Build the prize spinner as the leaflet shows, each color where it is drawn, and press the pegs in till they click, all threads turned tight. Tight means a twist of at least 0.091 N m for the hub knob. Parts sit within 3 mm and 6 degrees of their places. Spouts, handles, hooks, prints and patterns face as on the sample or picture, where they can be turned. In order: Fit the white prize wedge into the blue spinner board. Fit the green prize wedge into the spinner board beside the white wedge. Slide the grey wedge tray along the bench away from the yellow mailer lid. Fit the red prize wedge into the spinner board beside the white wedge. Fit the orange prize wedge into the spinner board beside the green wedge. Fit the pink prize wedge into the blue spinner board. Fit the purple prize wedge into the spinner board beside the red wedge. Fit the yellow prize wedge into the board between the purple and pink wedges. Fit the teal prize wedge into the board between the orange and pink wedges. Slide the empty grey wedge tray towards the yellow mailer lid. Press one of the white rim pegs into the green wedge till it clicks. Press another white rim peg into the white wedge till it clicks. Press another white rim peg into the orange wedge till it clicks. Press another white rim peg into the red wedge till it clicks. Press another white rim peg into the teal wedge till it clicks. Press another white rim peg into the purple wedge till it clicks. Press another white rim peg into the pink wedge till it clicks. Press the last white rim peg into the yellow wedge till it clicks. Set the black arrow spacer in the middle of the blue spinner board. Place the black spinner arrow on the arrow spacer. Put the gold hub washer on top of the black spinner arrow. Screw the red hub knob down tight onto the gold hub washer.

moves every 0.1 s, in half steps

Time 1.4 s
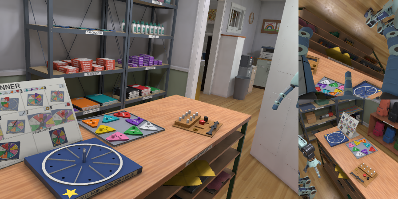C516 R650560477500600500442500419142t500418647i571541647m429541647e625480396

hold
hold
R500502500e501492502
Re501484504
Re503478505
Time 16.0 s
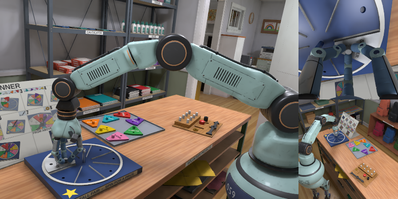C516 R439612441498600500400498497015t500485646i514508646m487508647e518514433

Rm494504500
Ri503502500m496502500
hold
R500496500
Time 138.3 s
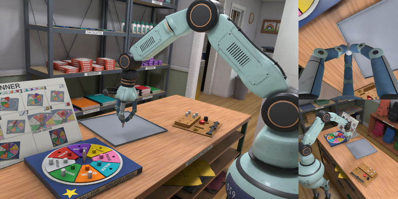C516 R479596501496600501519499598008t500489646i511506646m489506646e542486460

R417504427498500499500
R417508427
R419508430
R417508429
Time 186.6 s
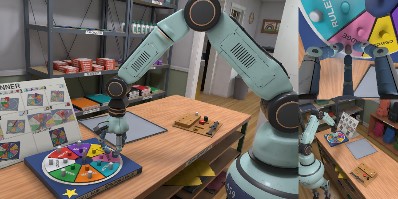C516 R478611457499600505459495591024t500480646i518510646m482510646e536485439

R511476514
R522468532i500500501
R538468553
R551476572
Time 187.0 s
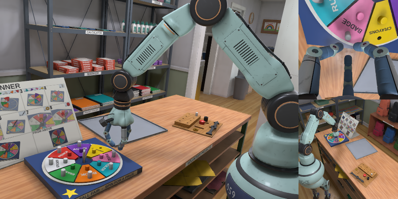C516 R483605464498600505459495591025t500480646i518510647m482510646e541480441

R559484582498498499500
R562488585
R563490588
R564492586501498498500
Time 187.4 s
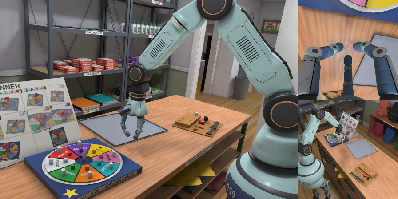C516 R496602482498600504458496591024t500480646i518510647m482510646e548476450

R562492585
R564492586
R562492585501498498500
R561492587
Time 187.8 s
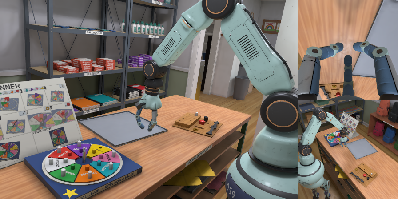C516 R510600501499600504456496590024t500480646i518510647m482510646e555475458

R563494588
R564494586500498500500
R564494586
R562496585
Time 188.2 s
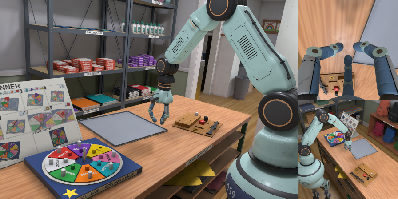C516 R524598520498600503455497589024t500480646i518510647m482510646e561475468

R562498585499500498500
R561498587499498498500
R563500588
R563502588
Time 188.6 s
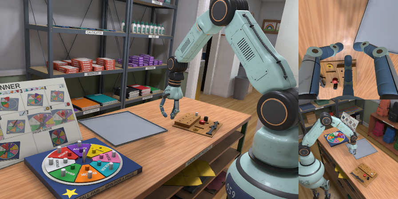C516 R537598538499600502455498589024t500480646i518510647m482510646e567479479

R564502586
R566502587501498498500
R563504588
R561506587500498500500
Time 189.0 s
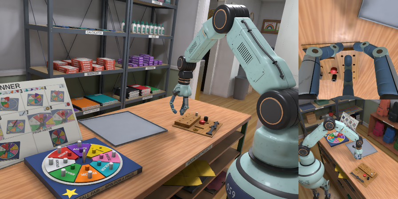C516 R551599557500600501454499589024t500480646i518510647m482510646e573485490

R564508586
R564508586
R562508585
R562510585501498498500
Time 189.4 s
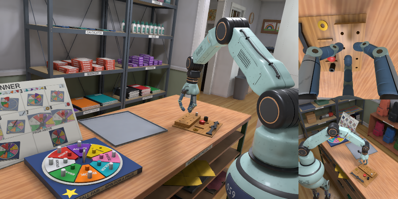C516 R565600576499600501453499588024t500480646i518510647m482510646e581495501

R564512586
R563514588500498500500
R559516581
R550518569
